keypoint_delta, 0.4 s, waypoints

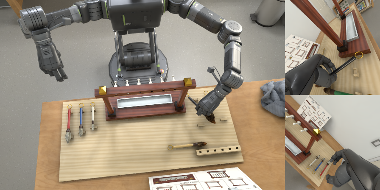R -336 767 451, 0 100 1, 27 1 -96, 40, tips 15 19 124, 24 75 125, 6 74 125, -10 40 66, -21 39 59. L 282 1036 384, 0 100 -10, 81 6 59, 7, tips 16 -37 123, 22 -59 124, 4 -59 122, -10 -40 66, -22 -39 60. Base. Camera 1090, -1 91 41, 100 2 0

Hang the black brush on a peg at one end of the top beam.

R501499501500501500499501500t500500500i500499500r500500500l499501500 L517457569429480426449465432t501489496i499506498m500504498r501500500l501500500 B500500500
